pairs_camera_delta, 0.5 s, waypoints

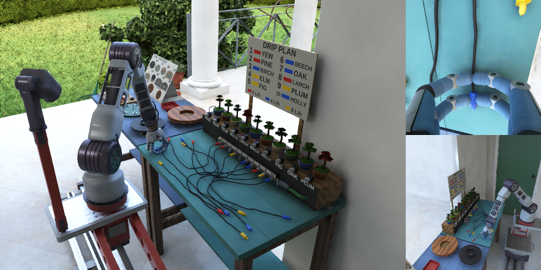R -232 92 1826, 17 82 55, -82 43 -38, 0, tips 19 -7 132, 18 6 131, -18 11 130, -18 -12 130. Base. Camera 915, 0 -89 -46

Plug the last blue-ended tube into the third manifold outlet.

position x=+12 y=-34 z=-15 rotation rx=-1.0 ry=+6.2 rz=+6.0 thumb thumb_x=-1 thumb_y=+17 thumb_z=-13 index index_x=+0 index_y=-25 index_z=-19 middle middle_x=+0 middle_y=-22 middle_z=-16 ring ring_x=+0 ring_y=+22 ring_z=-15 | base forward=+0 left=+0 turn_left=+0.0
